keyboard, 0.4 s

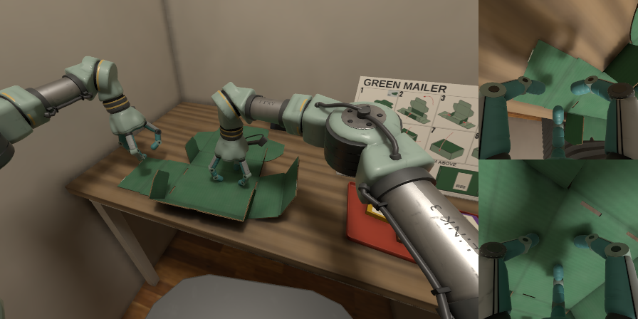R -20 431 458, 0 100 1, -27 1 -96, 60, tips 0 -41 145, 31 18 144, -32 19 144. L -291 383 507, 23 97 -6, 69 -12 71, 42, tips 0 29 132, 25 -15 133, -25 -15 133. Base. Head 8 38. Camera 1246, 0 62 78, 100 0 0

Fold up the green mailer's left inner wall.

R> z19 L> a24 f23 s5 j1
